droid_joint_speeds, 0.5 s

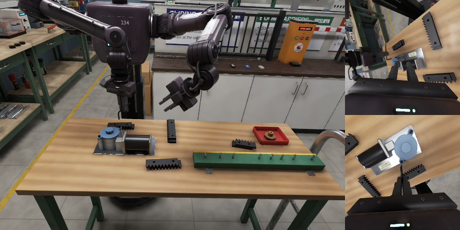R joints 111 3 -110 98 -68 18 28, 409 52 143, 0 0 -100, -38 -92 0, 4. L joints 113 47 -126 79 -73 63 90, 479 229 202, -35 -61 -71, 35 61 -71, 22. Torso joints 779. Base. Camera 1147 228 587, -84 4 -54, 2 100 5

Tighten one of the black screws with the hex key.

[-0.11, -0.03, -0.09, -0.04, 0.07, -0.10, -0.06, 1.00, 0.00, 0.00, 0.00, 0.00, 0.00, 0.00, 0.00, 0.80, 0.000, 0.000, 0.000, 0.000]
